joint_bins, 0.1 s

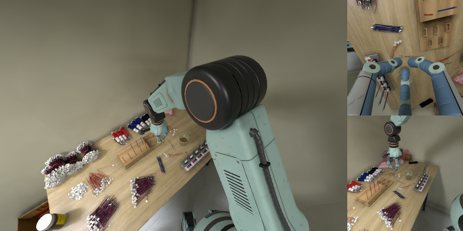R joints -31 32 100 -6 43 40, 421 262 180, -2 -2 -100, 100 -8 -2, 14, tips 0 -15 147, 12 7 146, -13 7 147. Torso joints 288. Base. Camera 49 206 796, 65 -3 -76, -5 -100 0

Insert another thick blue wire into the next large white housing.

119 136 114 126 135 164 24 128 128 128 128 128 128 128 128 128 128 128 128 128
